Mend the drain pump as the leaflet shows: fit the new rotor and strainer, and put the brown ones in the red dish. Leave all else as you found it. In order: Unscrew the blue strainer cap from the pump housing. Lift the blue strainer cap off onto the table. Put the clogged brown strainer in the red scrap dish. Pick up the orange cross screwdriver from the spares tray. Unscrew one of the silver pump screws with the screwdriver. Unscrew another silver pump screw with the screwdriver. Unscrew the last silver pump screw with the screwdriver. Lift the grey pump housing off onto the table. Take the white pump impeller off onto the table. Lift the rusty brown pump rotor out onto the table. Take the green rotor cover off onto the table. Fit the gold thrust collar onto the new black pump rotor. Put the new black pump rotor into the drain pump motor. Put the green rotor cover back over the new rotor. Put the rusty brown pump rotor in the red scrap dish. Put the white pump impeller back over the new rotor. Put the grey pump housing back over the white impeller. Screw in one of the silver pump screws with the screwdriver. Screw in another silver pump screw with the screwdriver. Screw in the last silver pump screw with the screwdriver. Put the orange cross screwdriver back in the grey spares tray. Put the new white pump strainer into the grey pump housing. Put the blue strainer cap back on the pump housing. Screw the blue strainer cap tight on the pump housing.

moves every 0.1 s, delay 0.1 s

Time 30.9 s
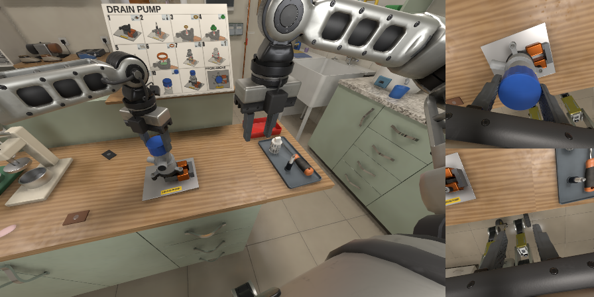C544 R521557319500600500596500528042e591515312 L451579332500600500599500485059e408524275 E480544

L500500500500448500500e500495499
L500500500500443500500
L500500500500442500500
L500500500501442500500
L500500500501442500500
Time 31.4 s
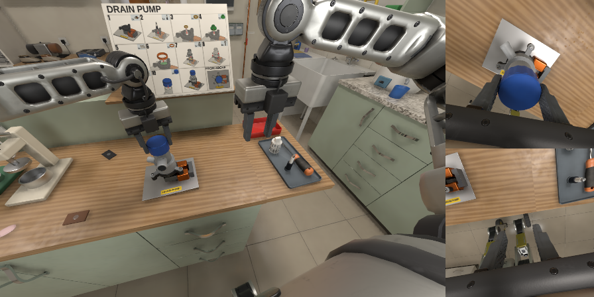C544 R521557319500600500596500528042e591515312 L451579332500600500571500571059e408522275 E480544

L500500500500442500500
L500500500500442500500
L500500500501442500500e501492500
L500500500500442500500
L500500500500442501500
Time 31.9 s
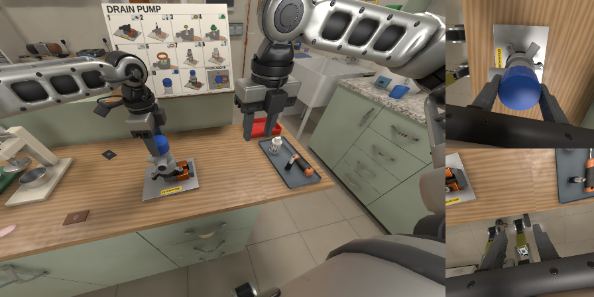C544 R521557319500600500596500528042e591515312 L451579332500600500469500595059e408519274 E480544

L500500500500442501500
L500500500500442501500
L500500500500442501500
L500500500500442501500
L500500500500442501500
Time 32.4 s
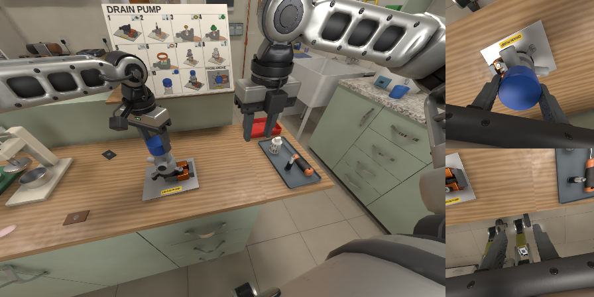C544 R521557319500600500596500528042e591515312 L451579332500600500400500505059e409517274 E480544

L500500500500442500500
L500500500500442500500
L500500500500442501500e504491500
L500500500500442500500
L500500500500442500500
